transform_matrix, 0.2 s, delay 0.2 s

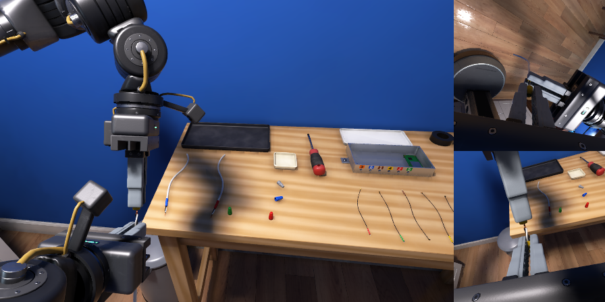R 540 196 186, 0 82 -57, 100 0 0, 5. L 540 229 224, 0 -57 -82, 24 -80 56, 9. Camera 721 -33 526, -12 78 -61, 99 13 -4
right matrix: -0.001 1.000 0.000 0.540 0.572 0.001 0.821 0.196 0.821 0.000 -0.572 0.186; gripper: 0.005
left matrix: 0.972 0.236 0.003 0.540 0.195 -0.797 -0.572 0.229 -0.133 0.557 -0.820 0.224; gripper: 0.009

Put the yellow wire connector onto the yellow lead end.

right matrix: -0.001 1.000 0.000 0.540 0.572 0.001 0.820 0.196 0.820 0.000 -0.572 0.186; gripper: 0.000
left matrix: 0.974 0.226 0.002 0.539 0.187 -0.798 -0.573 0.223 -0.127 0.558 -0.820 0.216; gripper: 0.007
